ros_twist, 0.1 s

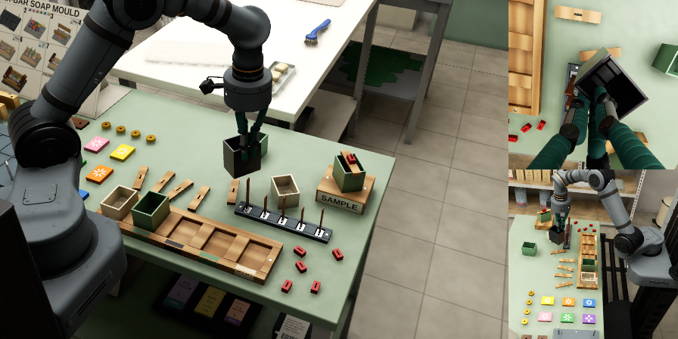R 509 -149 149, 1 -1 -100, 58 82 0, 8. Base. Camera -326 -527 847, 71 31 -63, 42 -91 3

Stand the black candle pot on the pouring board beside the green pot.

twist: {linear: {x: -0.191, y: 0.052, z: -0.016}, angular: {x: 0.02, y: -0.02, z: 0.69}}
gripper: {position: 0.000}
cmd_vel: {linear: {x: 0.000, y: 0.000}, angular: {z: 0.00}}
